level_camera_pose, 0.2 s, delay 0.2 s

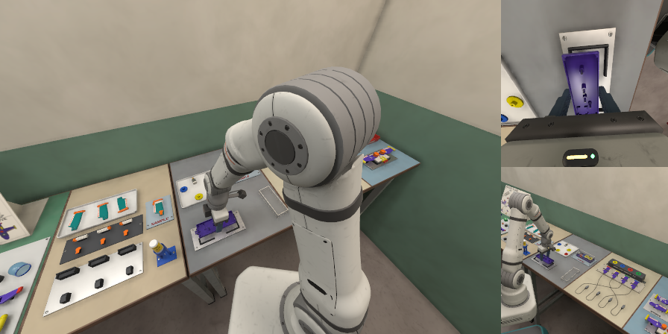R -131 602 306, -15 99 -7, 43 0 -90, 53. Base. Camera 1442, 0 70 71, 100 0 0
R467651326485599493543500410053 B500500500

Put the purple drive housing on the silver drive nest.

R468651324485599493543500410043
